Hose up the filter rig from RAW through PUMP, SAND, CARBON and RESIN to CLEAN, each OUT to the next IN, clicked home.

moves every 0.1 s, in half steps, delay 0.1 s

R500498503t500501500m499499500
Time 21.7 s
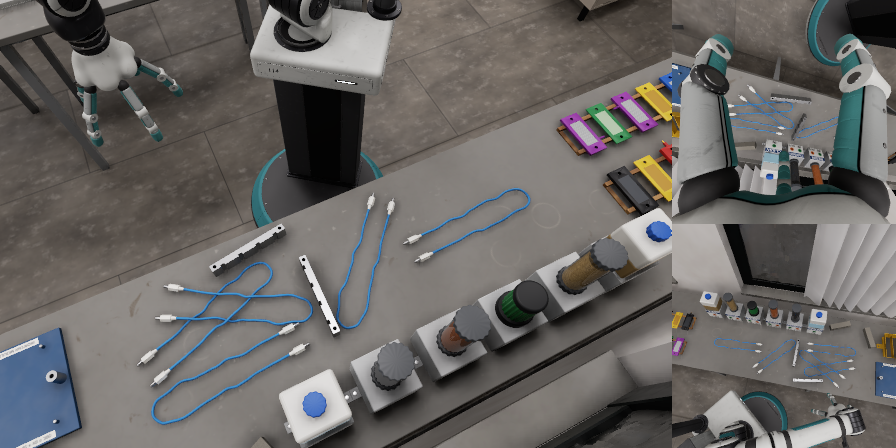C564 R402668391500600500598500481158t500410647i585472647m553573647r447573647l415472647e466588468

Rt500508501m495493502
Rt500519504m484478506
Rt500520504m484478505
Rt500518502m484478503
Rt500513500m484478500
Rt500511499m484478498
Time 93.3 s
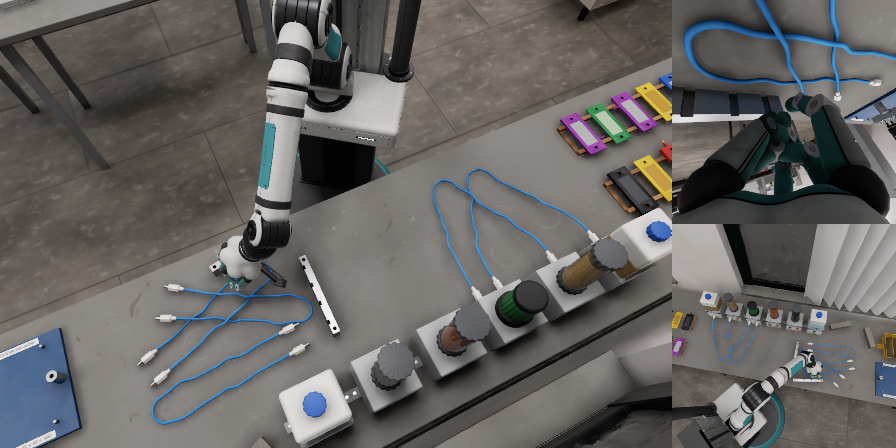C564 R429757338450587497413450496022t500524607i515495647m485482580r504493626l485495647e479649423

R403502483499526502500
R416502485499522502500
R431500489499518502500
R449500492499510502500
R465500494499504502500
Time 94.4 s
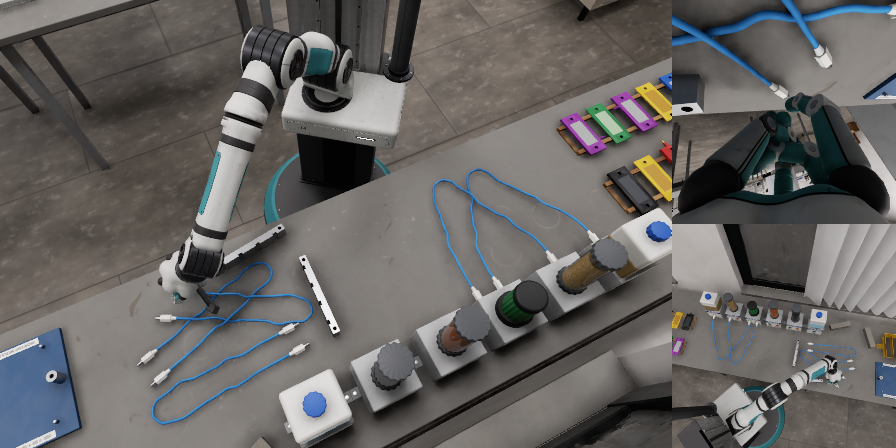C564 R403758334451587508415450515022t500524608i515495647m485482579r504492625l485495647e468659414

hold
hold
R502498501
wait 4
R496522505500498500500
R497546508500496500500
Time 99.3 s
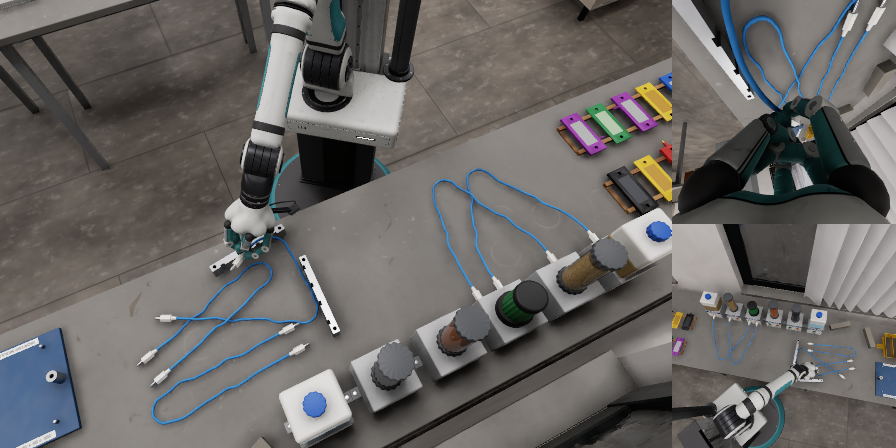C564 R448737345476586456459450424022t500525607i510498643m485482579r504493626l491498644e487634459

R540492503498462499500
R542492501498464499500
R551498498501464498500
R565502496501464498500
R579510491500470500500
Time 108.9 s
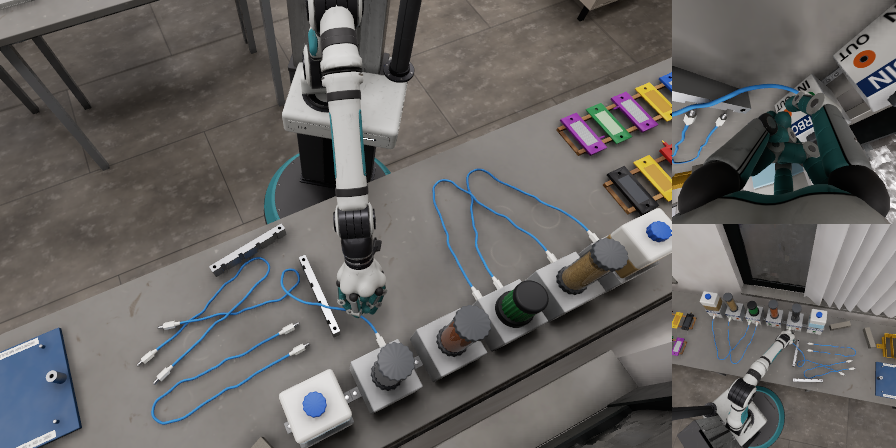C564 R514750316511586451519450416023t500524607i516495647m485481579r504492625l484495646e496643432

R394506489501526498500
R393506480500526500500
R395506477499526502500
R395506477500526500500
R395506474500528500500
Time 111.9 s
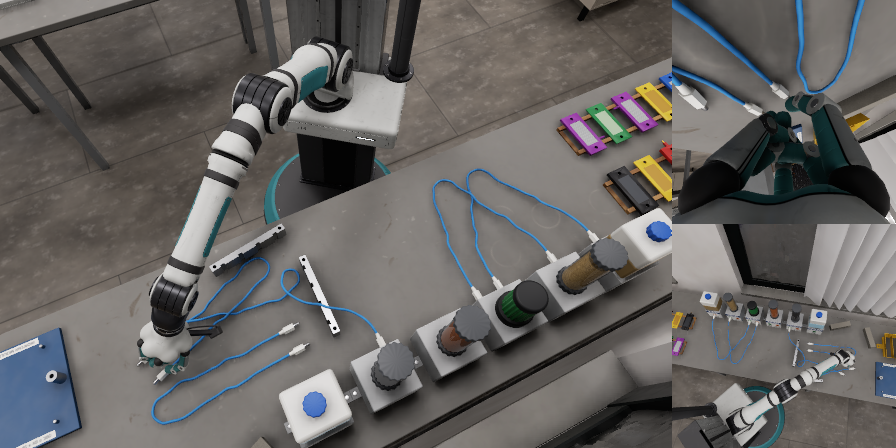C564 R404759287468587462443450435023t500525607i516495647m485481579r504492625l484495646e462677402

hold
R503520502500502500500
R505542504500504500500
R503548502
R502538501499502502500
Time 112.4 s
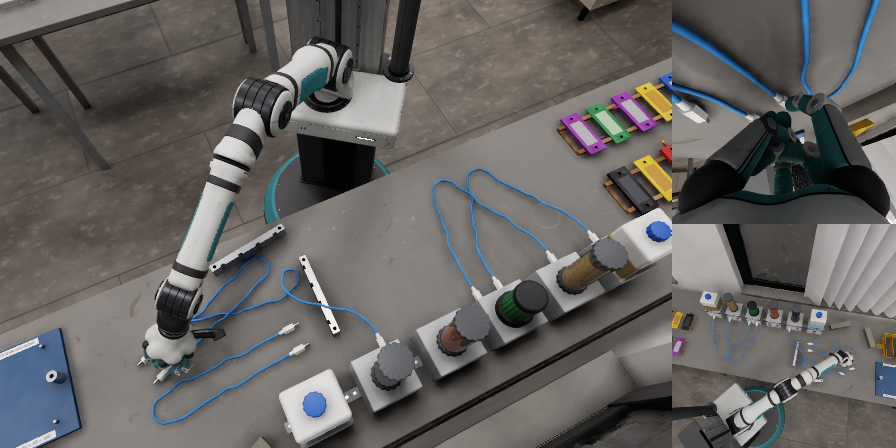C564 R404766287467587463442450436022t500525606i516495647m485481579r504492625l484495646e462680400

R500528503
R500518503
R500508503
Rl500499501
Ri501497501
Ri501496502l500496502
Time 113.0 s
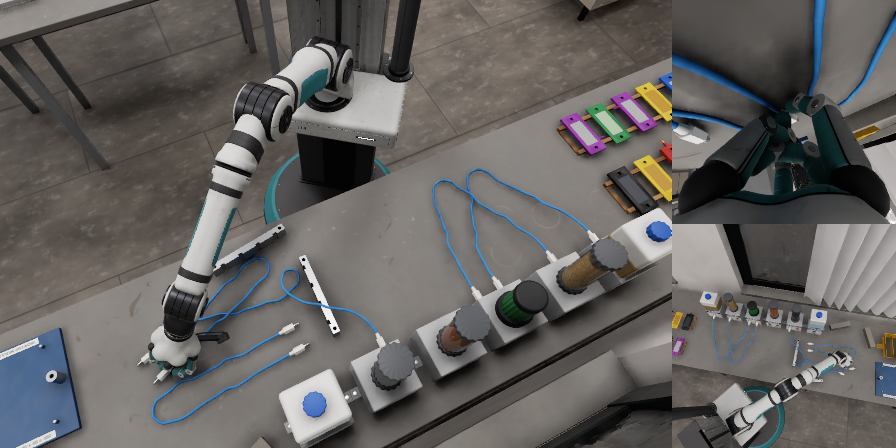C564 R405770287466586463442449436023t500525607i515496646m485481578r505492625l485496646e462681399

Ri490500499l511501499
R499506502501500498500i480505489l522505486
Ri482504489l519505486
Ri489501492l514502489
R499500504i490498495l514499491
hold
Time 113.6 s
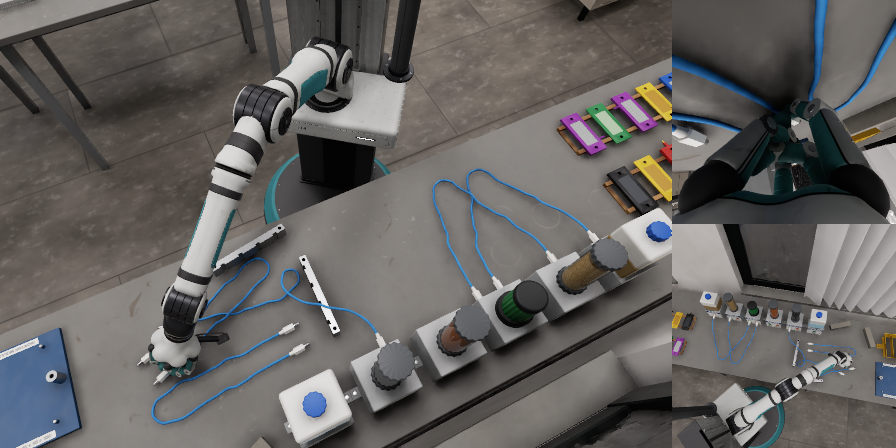C564 R404771287467587463442450436023t500525607i509500644m485481579r504492625l490500644e461682399

Ri490498495
Ri490498495l513500492
Ri491498495
hold
hold
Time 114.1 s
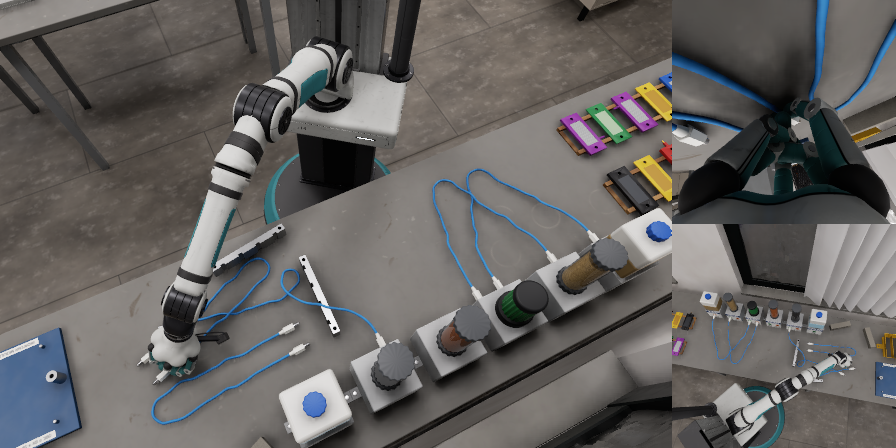C564 R404771287466587463442450436023t500525606i510499644m485481579r504492625l491499644e461681399

R509472504
R521444508
R541424515499498502500
R561426522500494500500
R577434527500492500500
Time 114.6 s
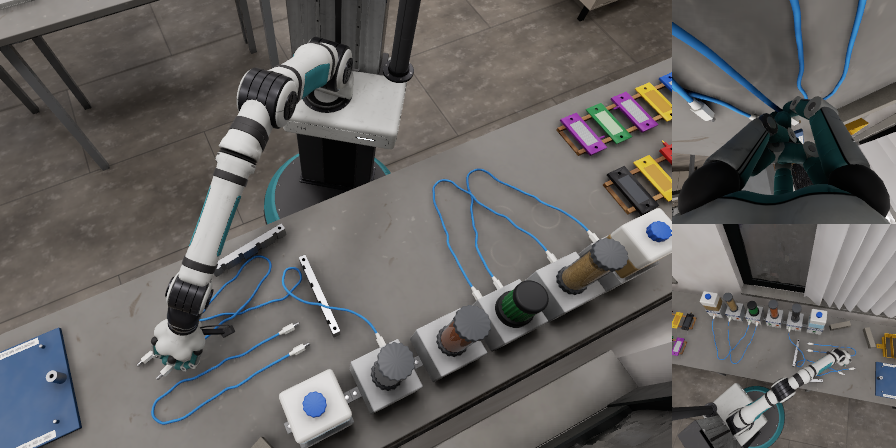C564 R413757290467586462443450435022t500525606i510498644m485481579r504492625l491498644e467670405

R587450530500494500500
R592460531500494500500
R595466533501492498500
R594470535501492498500
R595470533501492498500
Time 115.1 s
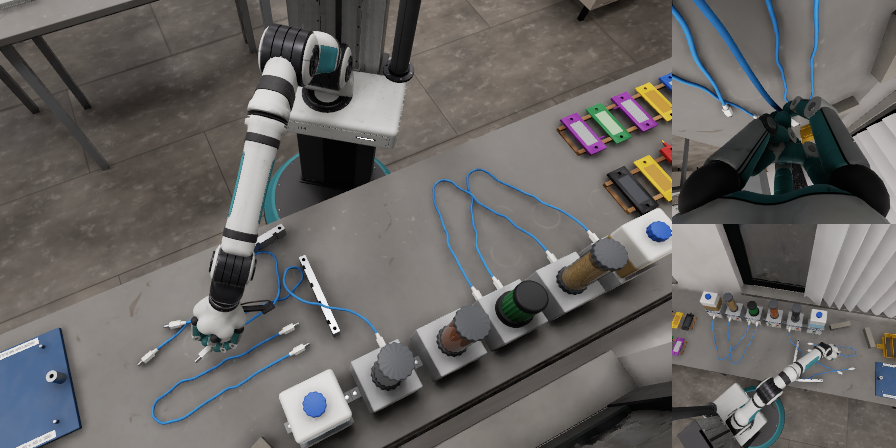C564 R438747298470586460448450431023t500525607i510498644m485481579r504492625l491498644e478655416

R597472534501492498500
R594472537500492500500
R593470539500492500500
R590468539501492498500
R587470544501486498500
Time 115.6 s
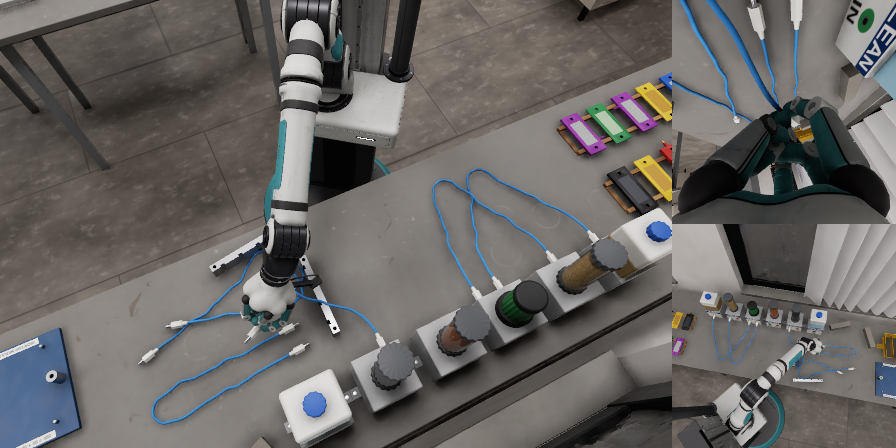C564 R464739307473586458453450427023t500525607i510498644m485481579r504492625l491498644e488645428

R583468549501480498500
R579466551501474498500
R575466553500470500500
R573466556500468500500
R570464557501466498500
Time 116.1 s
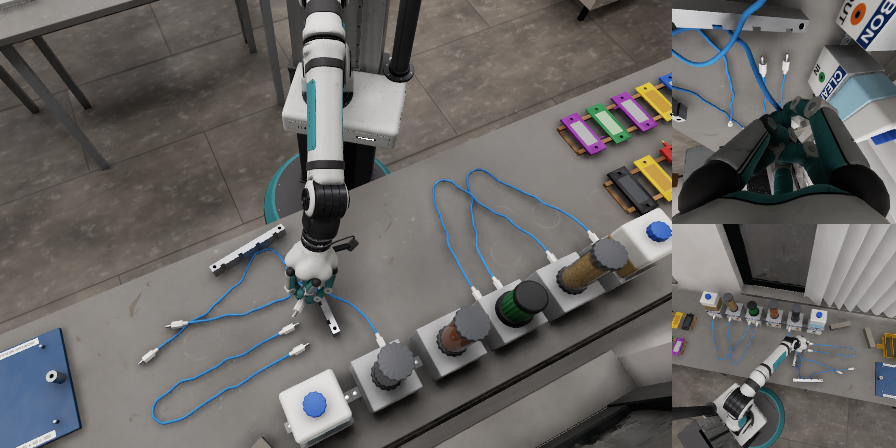C564 R486730321483586452473449418023t500525606i510498644m485481579r504492625l491498644e492637445

R570466557501466498500
R572470558501466498500
R573480556501468498500
R575492553501468498500
R579508548500472500500
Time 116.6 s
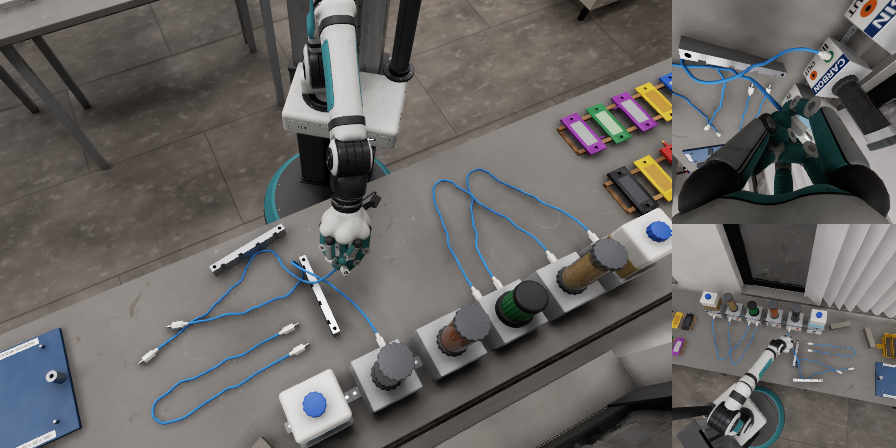C564 R505725334498586450496450414023t500525607i510497645m485481578r505492625l492499643e493634459

R578520546500476500500l511501493
R577536540501478498500
R575550533501480498500
R571560528501480498500
R568566523501480498500
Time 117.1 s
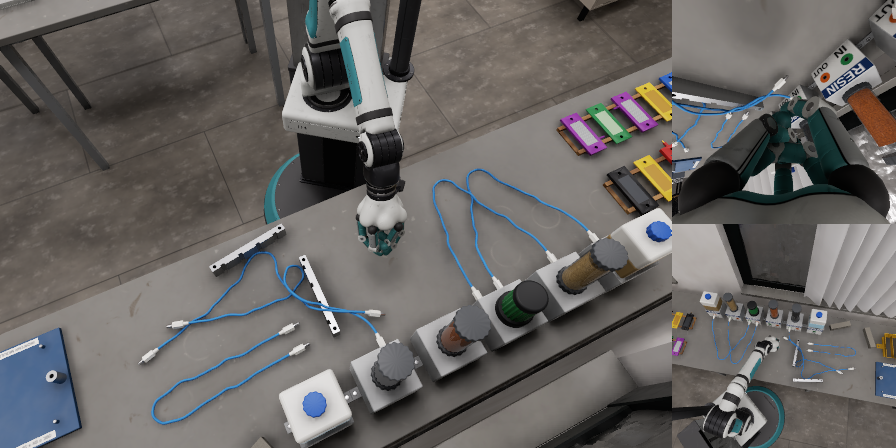C564 R529736346509587451517450415023t500525607i508496643m485481579r504492625l497499640e495634462

R564570518500480500500
R566572512498480499500
R566572499500480497500
R562568484501482498500
R551554458500484500500
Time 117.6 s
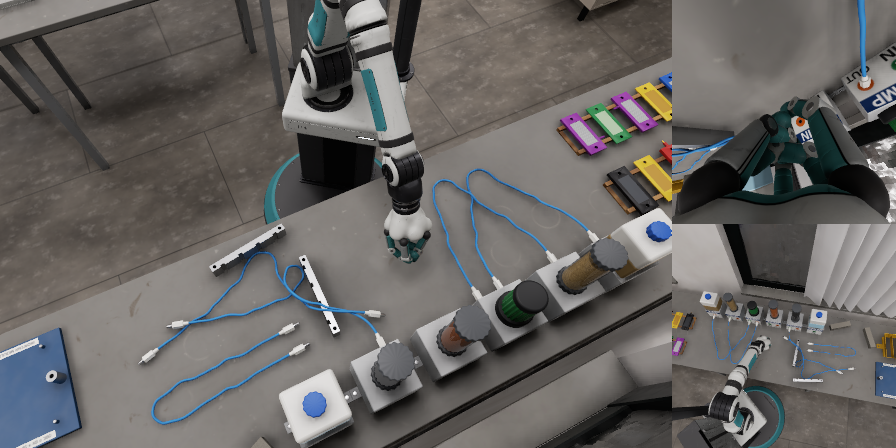C564 R545754347517587453530450419023t500525606i508496643m485481579r504492625l497499640e500636452

R539538434498484499500
R530520433
R524508441500496500500
R518498459500498500500
R513496472
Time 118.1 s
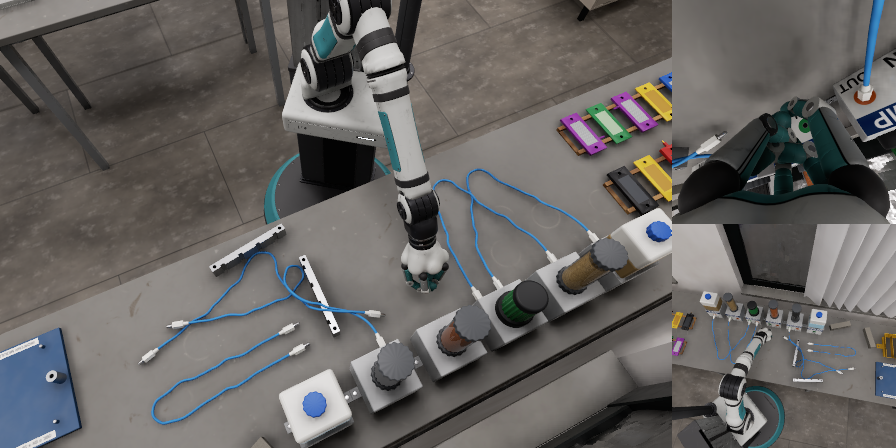C564 R556762330521587455538451422023t500525606i508496643m485481579r504492625l497499640e509645432

R505496486
hold
hold
hold
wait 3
R498498503
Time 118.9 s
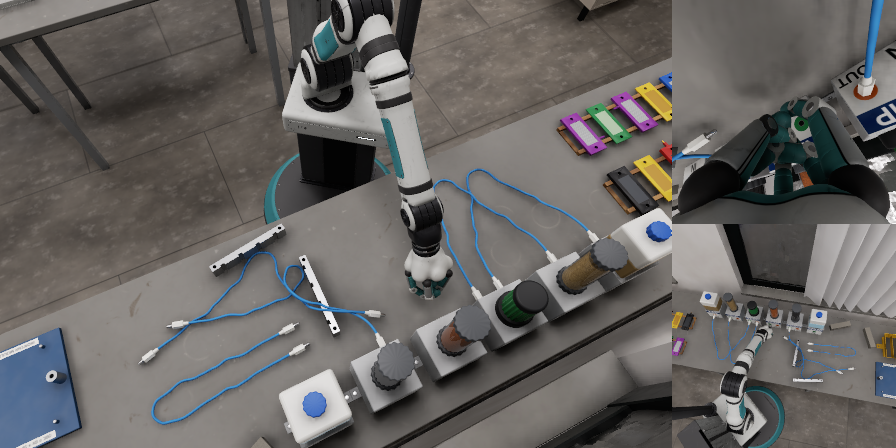C564 R556761328521587455538450422023t500525606i508496643m485481579r504492625l497499640e510645431

hold
hold
hold
Ri508499503l488496506
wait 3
Rl498499501
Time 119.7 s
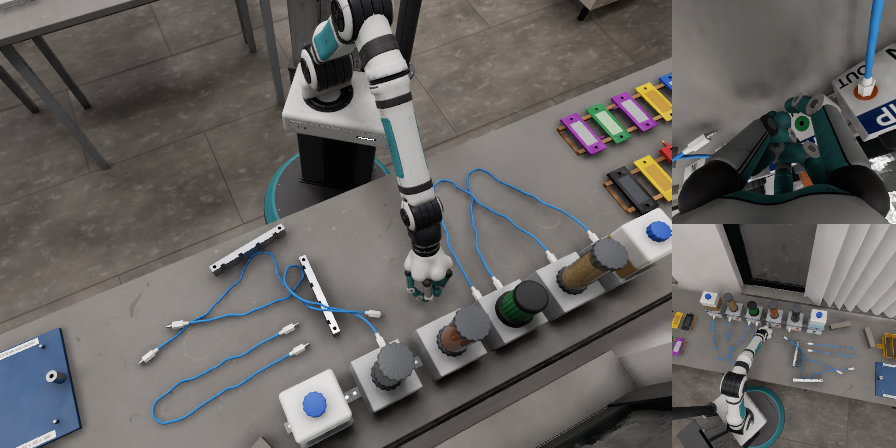C564 R556761329521587455538450422023t500525606i515495646m485481579r504492625l486496646e510645431

hold
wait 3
R492484514502490504500m503502515
R484470525503482510500
R482468524505474514500
R484476518505470516500
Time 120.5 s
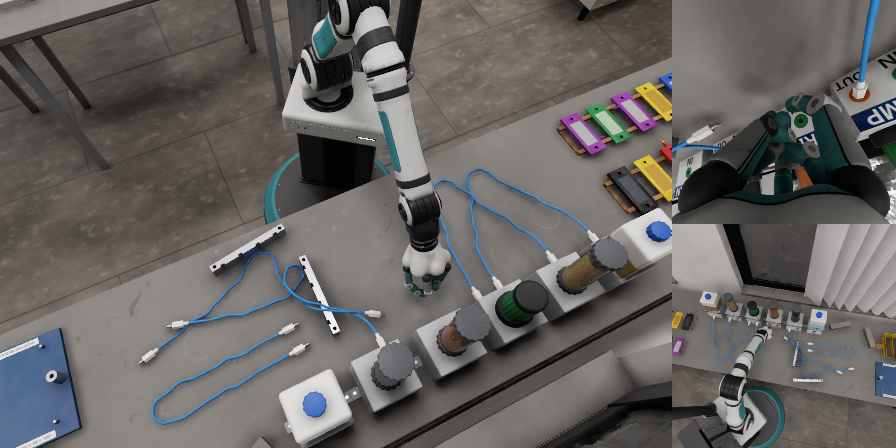C564 R554757332521589460550455426023t500525606i515495646m485481578r504492625l485495646e508643435

R482482514504468518500
R478484513503468520500
R474488508502468521500
R472490504502468521500
R472492504500468520500
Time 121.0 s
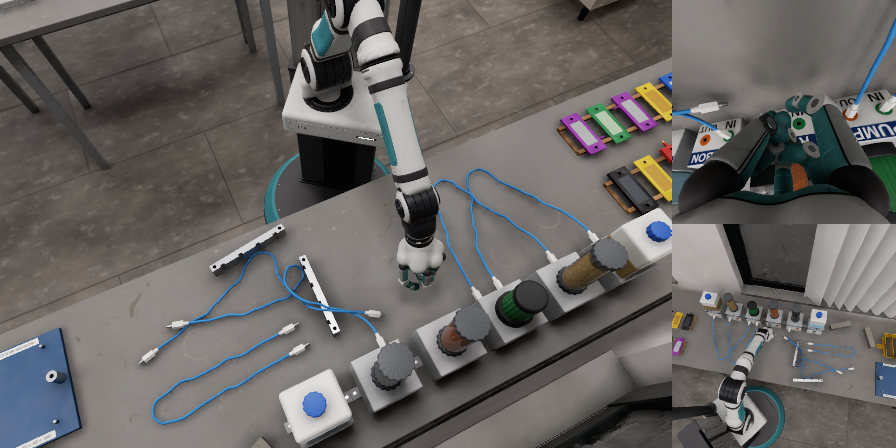C564 R549754335516593467575467442023t500525607i515495646m485481578r504492625l485495646e506642436

R470494503497468520500
R470494503496468519500
R470494503494468518500
R472496501494468518500
R472498501493468520500
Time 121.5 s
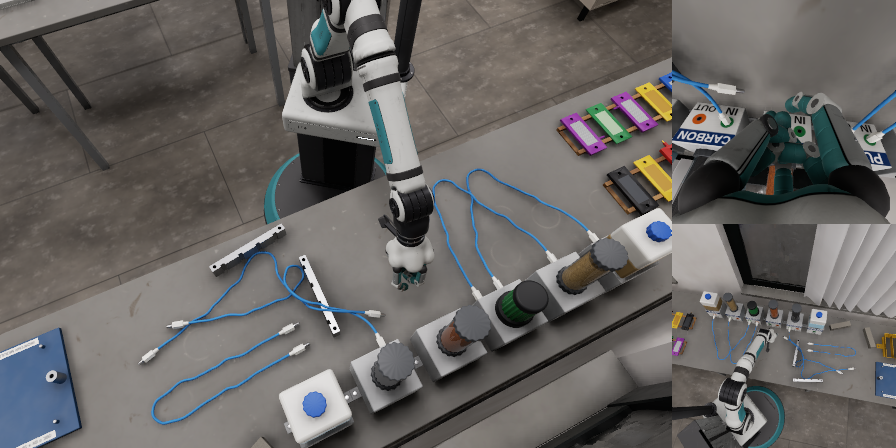C564 R541753335509594468593481469023t500525606i515495646m485481578r504492625l485495646e505641437

R470500500491468518500
R470500500490468517500
R470500497488468516500
R471500496486468515500
R472502497485468514500
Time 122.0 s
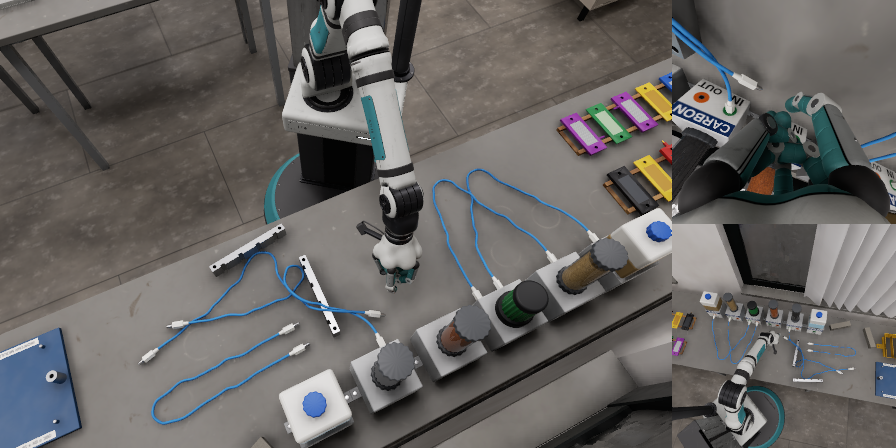C564 R532754334504591460600497503023t500525607i515495646m485481578r504492625l485495646e502640440

R474504495485468514500
R473504493485468514500
R472506491483468512500
R472508491483468510500
R474508491482470507500
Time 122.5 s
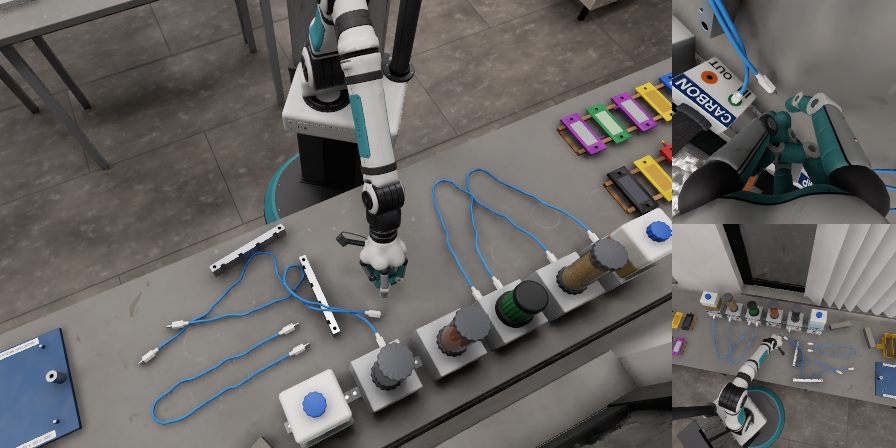C564 R526756331508585449594511533023t500525606i515495646m485481578r504492625l485495646e500639441

R477508491485474506500
R477506491489482504500
R484504495493490502500
hold
hold
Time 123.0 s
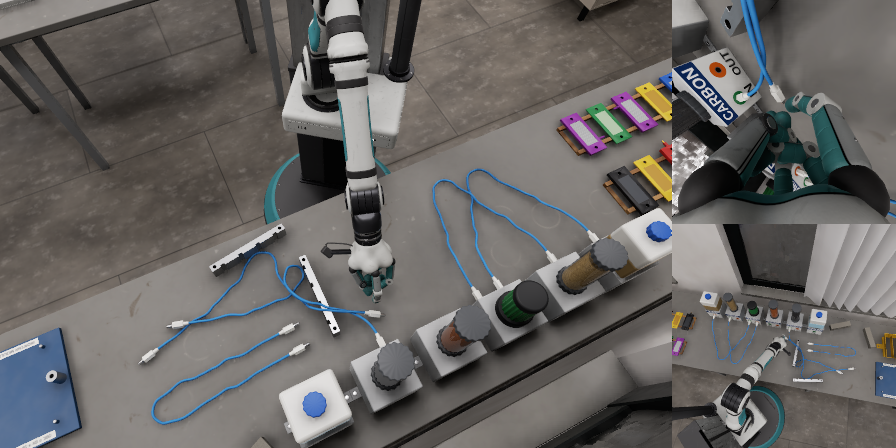C564 R521757328513581443588518545023t500525606i515495646m485481578r504492625l485495646e498640440

hold
hold
R492510487
R487524470
R483528465
R484524471
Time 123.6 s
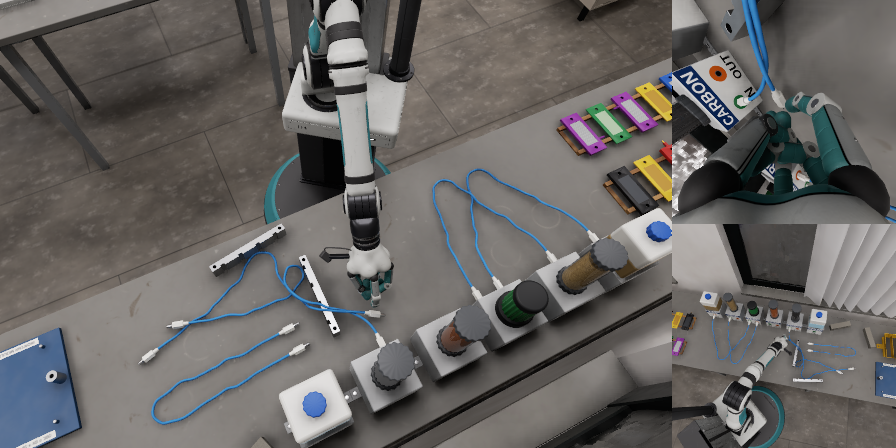C564 R520760325513581443588518545023t500525607i515495646m485481578r504492625l485495646e498641436

R489516482
R491510488
hold
R497500500
hold
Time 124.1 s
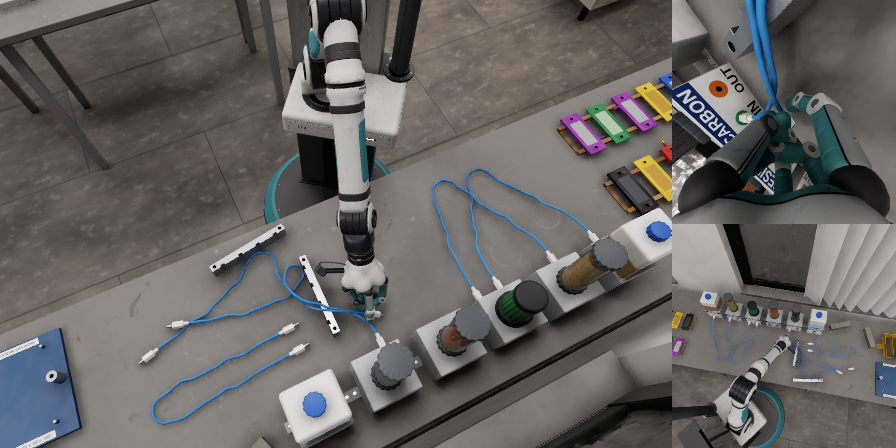C564 R518765320513581443588518545023t500525606i515495646m485481578r504492625l485495646e498644430

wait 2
Ri481506490l519506489
Ri479507486l521507486
Ri479506485l520507485
Ri479504484l521504484
Ri479501485l521501485
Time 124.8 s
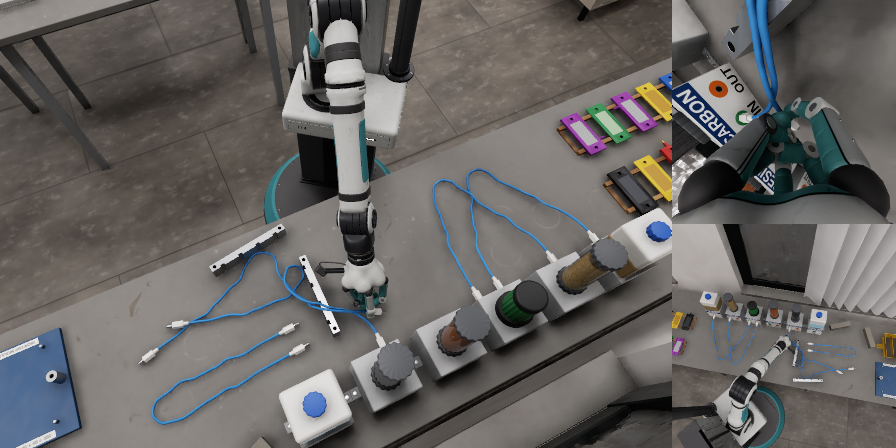C564 R518765320513581443588518545023t500525606i510501643m485481578r504492625l491501643e498644430

hold
hold
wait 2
R504480515504502498500
R512462531508506496500
R518460546516512495500
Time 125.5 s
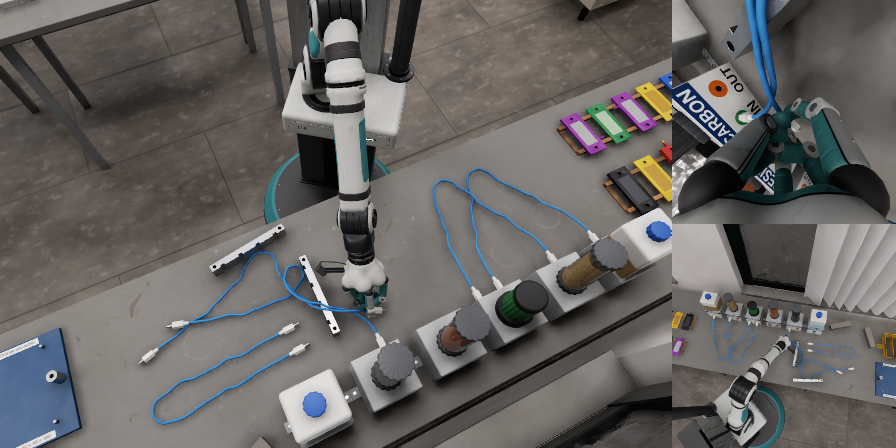C564 R518763321513582444588516544023t500525607i509501643m485481578r504492625l491501642e498644431

R524468552524518491500
R530476554527520487500
R533482557525522486500
R536488559526522485500
R536490559525520483500
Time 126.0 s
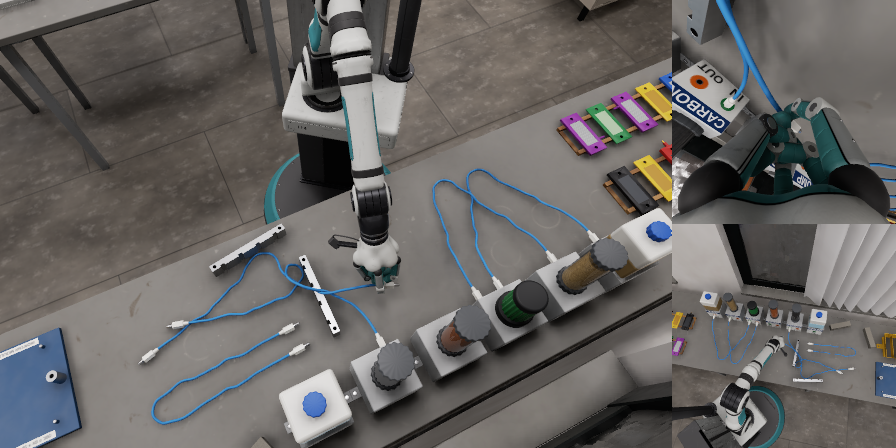C564 R526756335513590459595501531023t500525607i509500643m485481578r504492625l491501642e499639441

R536492556523520482500
R534492558523520479500
R534494558523520479500
R534494558521520478500
R536496559519520477500
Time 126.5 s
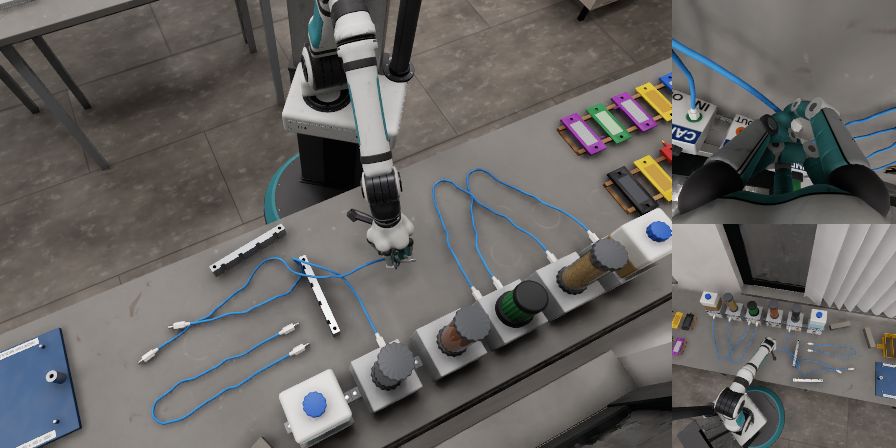C564 R536754351522594476597479510023t500525606i509500643m485481578r504492625l491500642e499637447

R536496559518520476500
R533498559516520475500
R533498559516520475500
R535496561515520474500
R538496560511518476500
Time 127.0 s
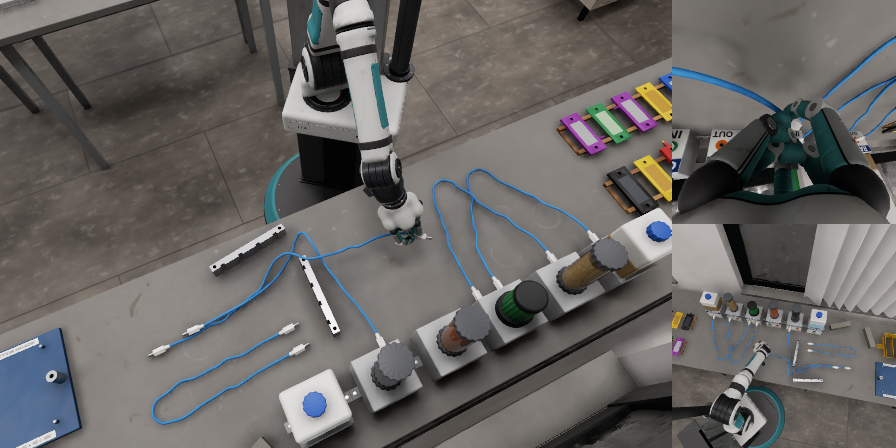C564 R547754368541590485589457484023t500525606i509500643m485481578r504492625l491501642e497635455

R544498572506512485500
R552498584
R556496589
R553496586
R549496579
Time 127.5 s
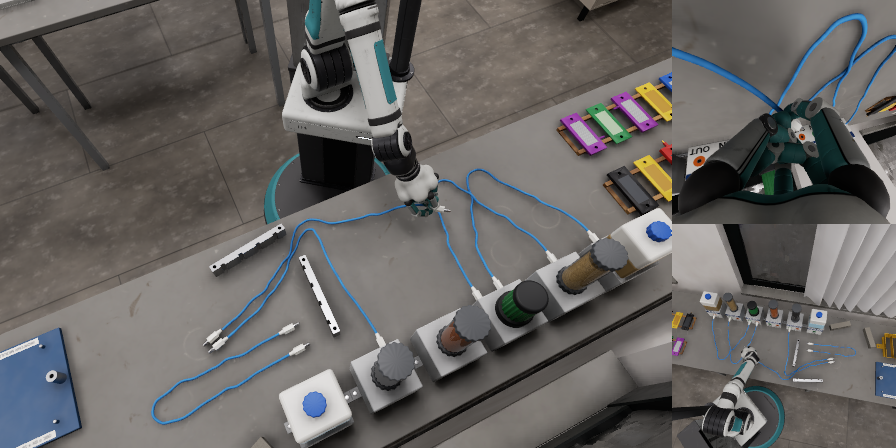C564 R560754387548587485583450476023t500525607i509500643m485481578r504491625l491500642e495633465

R543496569
R536496556
R527498545
R514498525
hold
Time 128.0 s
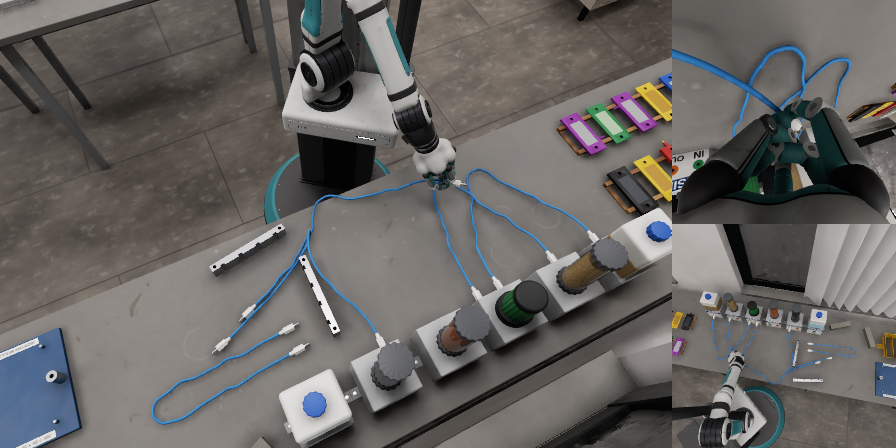C564 R571753404548587485583450476023t500525606i509500643m485481578r504492625l491500642e491633473

hold
hold
hold
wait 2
R498498499
hold
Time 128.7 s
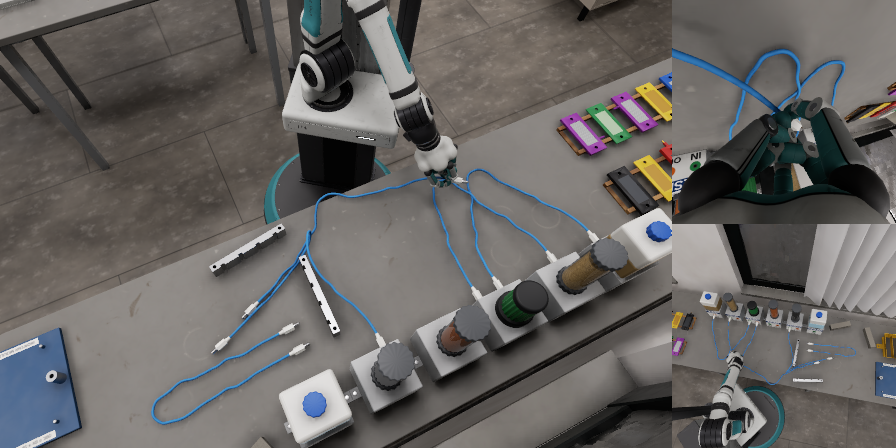C564 R571753405548586486583450476023t500525606i509500643m485481578r504492625l491500642e491633473

hold
hold
R487500480500506500500
R474500458500516500500
R464502438500522500500
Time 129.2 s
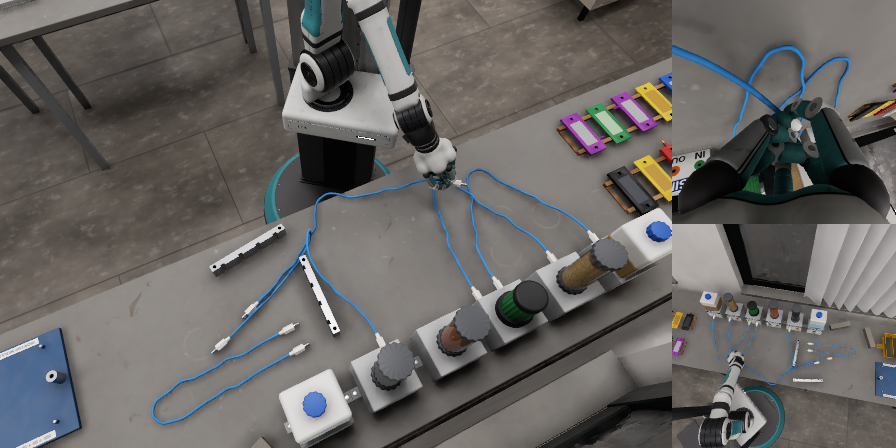C564 R569753400547587483582450472023t500525606i509500643m485481578r504492625l491500642e492633472

R459502427500526500500
R457502423500528500500
R457502423500530500500
R457500421500530500500
R460502420499528502500
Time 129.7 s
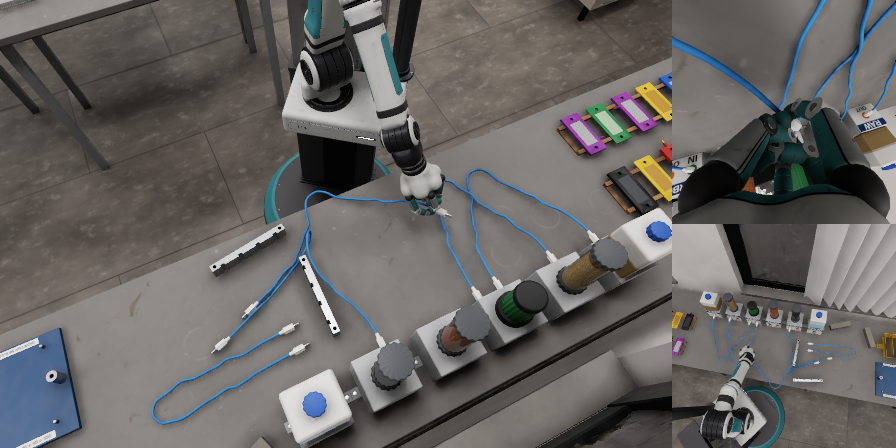C564 R559754381543587474573450453023t500525606i509500643m485481578r504492625l491500642e495633467

R460504420499528502500
R462504420500530500500
R466504418498530499500
R470506416497528500500
R479510415499528502500
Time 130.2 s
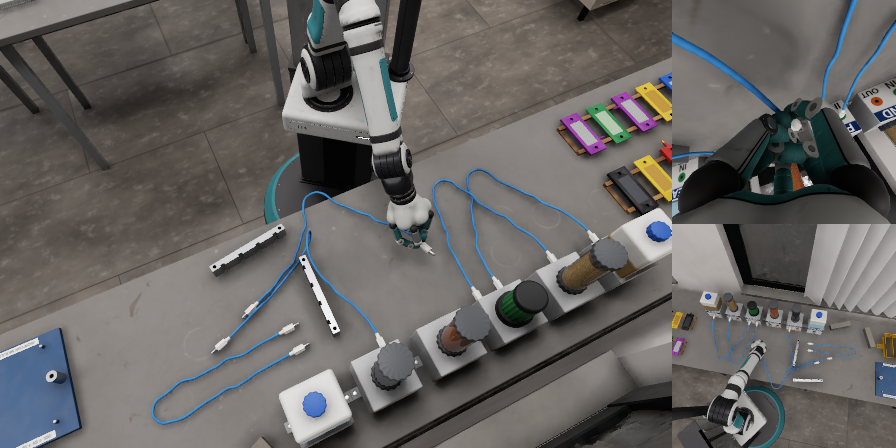C564 R549756358534587463558450436023t500525607i509500643m485481578r504491625l491500642e498635455

R493516412499530502500
R517520420500528500500
R534522431498524499500
R537516440497518500500
R531506451498512499500
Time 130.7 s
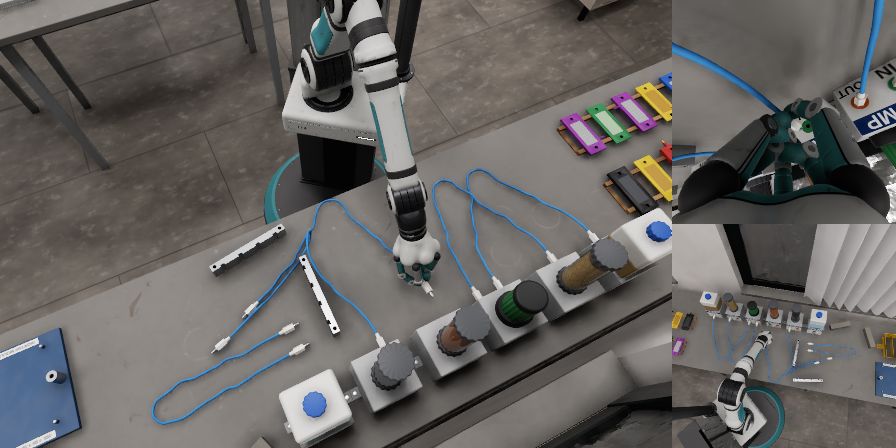C564 R552761336524587456541450423023t500525606i509500643m485481578r504492625l491500642e505641438

R522498464498506499500
R511498476
R504498488
hold
R499496502
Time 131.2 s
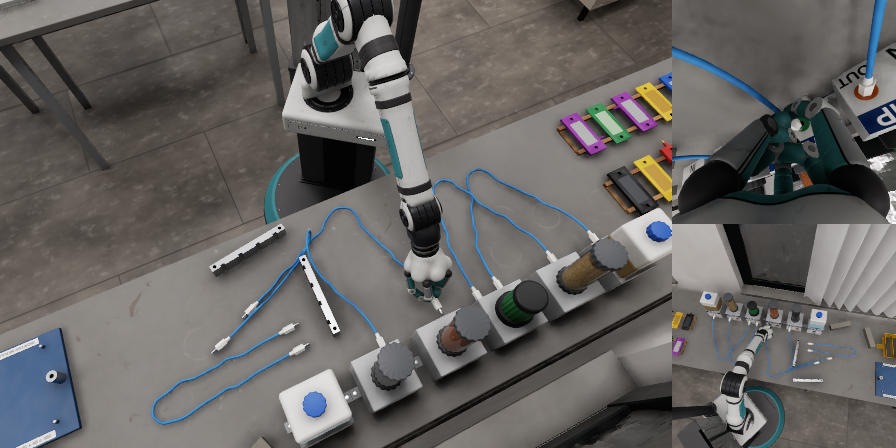C564 R556762328522586455538450422023t500525606i509500643m485481578r504492625l491500642e510645431

hold
hold
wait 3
R499498504
hold
hold
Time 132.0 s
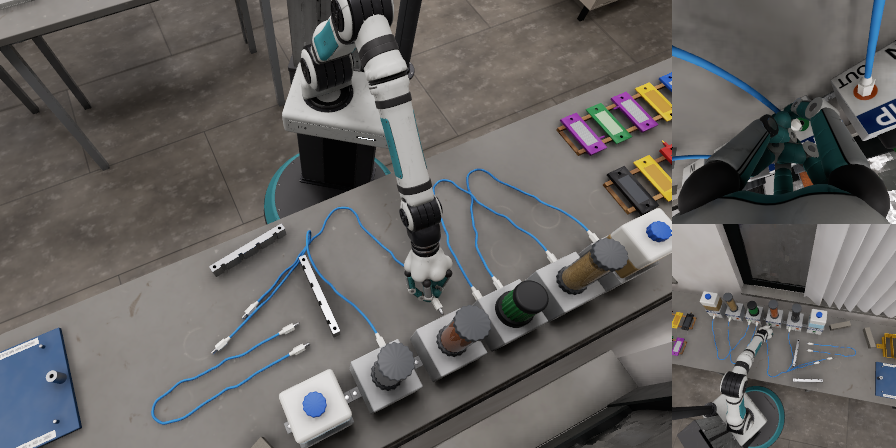C564 R557762328522586455538450422023t500525606i509500643m485481578r504492625l491500642e510645431

hold
R500504503508500503500
R502510501514498508500
R502506501511498506500
hold
hold
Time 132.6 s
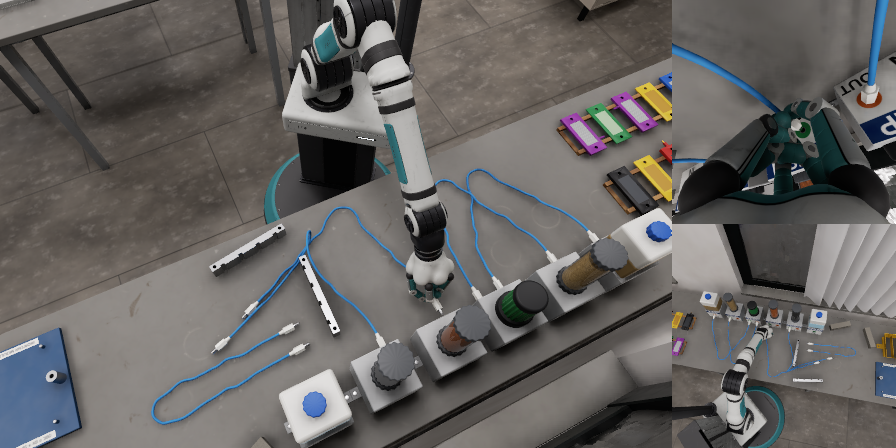C564 R557763328519590461540456419023t500525606i509500643m485481578r504492625l491500642e511647429

hold
hold
R500496497503500502500
R500494493506498502500
R503494490504498501500
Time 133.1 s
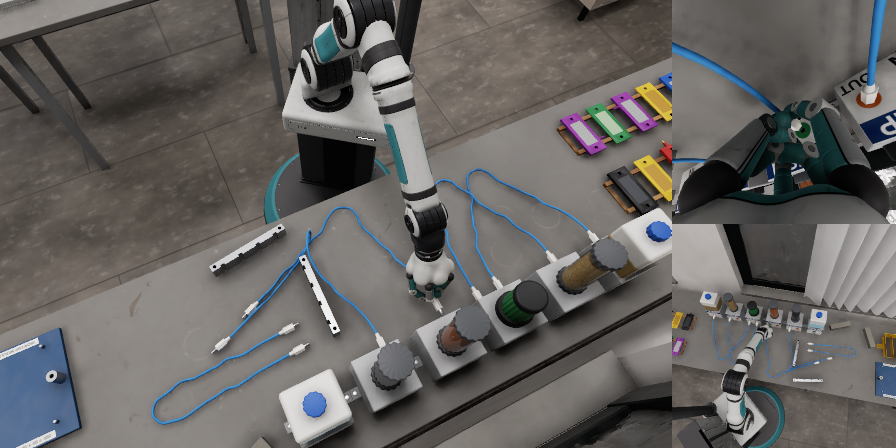C564 R557763328519591463541458419023t500525607i509500643m485481578r504491624l491500642e511648428

R504496488500500500500
R504494491492500497500
R503492492486500495500
R503490490486500492500
R505492486489500494500
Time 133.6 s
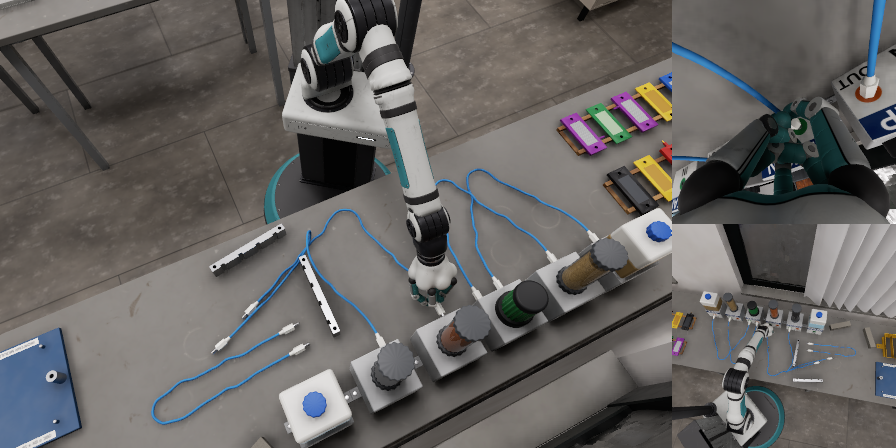C564 R558762325520589460541455421023t500525606i509499643m485481578r504491625l491499643e511648427

R504494488492500497500
hold
R502494494
hold
hold
R506492485
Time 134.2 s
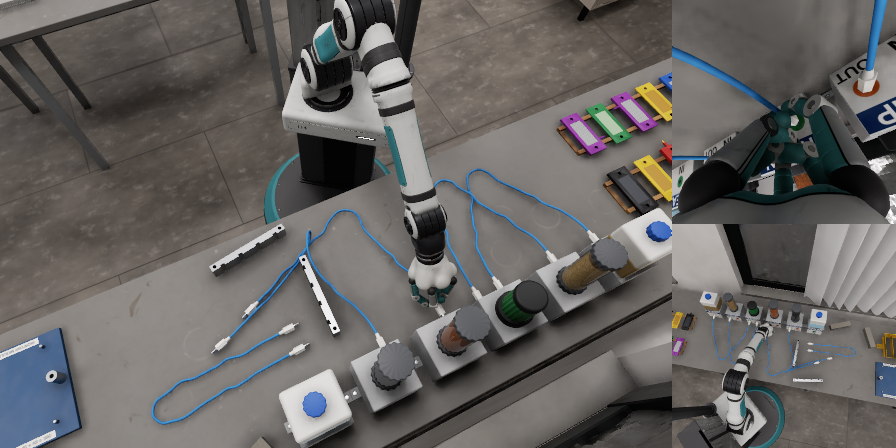C564 R559762324523587456540450423023t500525606i509495643m485481578r504491625l491496643e511648428

R512490477
R513490472
R516488465
R520488460
R519492464
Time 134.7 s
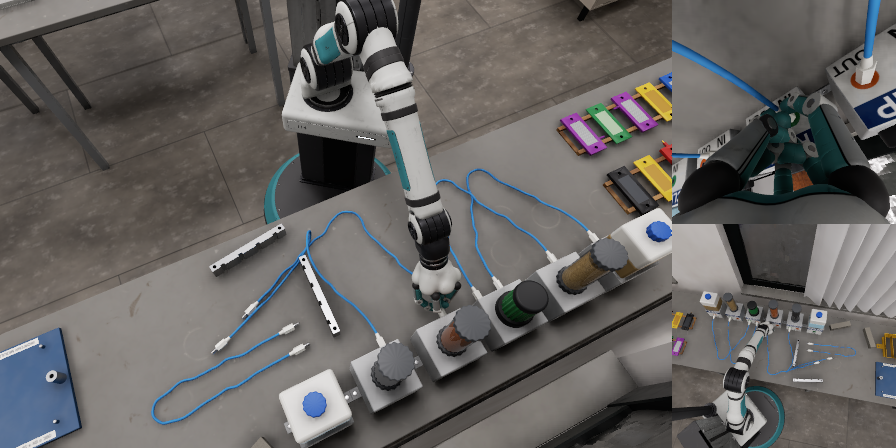C564 R561761320522587456540451422023t500525606i509490644m485481578r504492625l491489644e513650424

R517492468
hold
hold
Rr508492484
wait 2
R504500491
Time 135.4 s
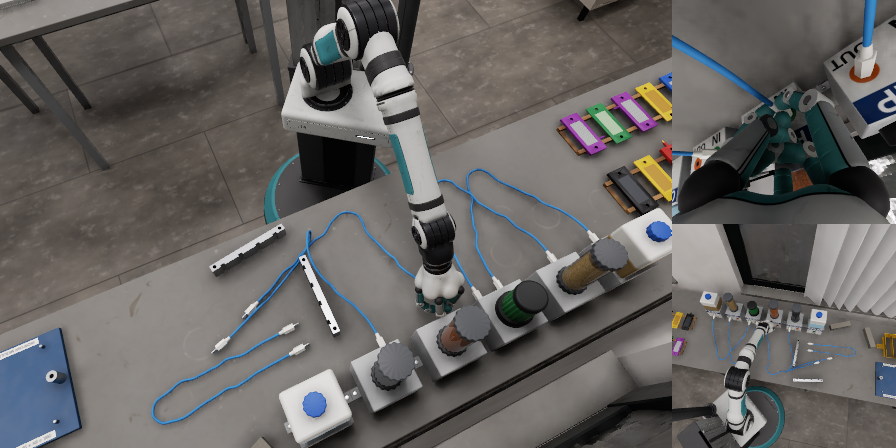C564 R561760319522588457540452422023t500525605i509484644m485481578r504491625l490483644e513651424

R497504508
R490508520
R487508525i480511485l522511484
R490504520i480504485l522504485
hold
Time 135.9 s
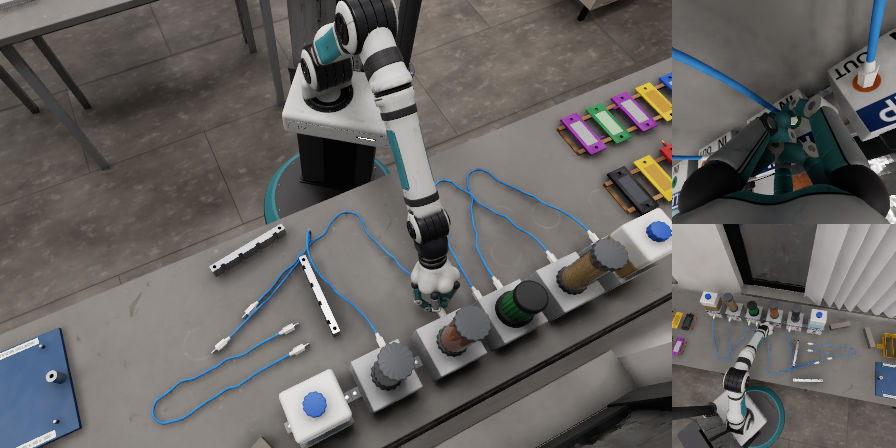C564 R560762322523586455539450423024t500525607i509500643m485481578r505491624l490499643e511648427

Rl522498485
hold
Ri497499496l504500495
Ri511497500l489497500
Ri510496500
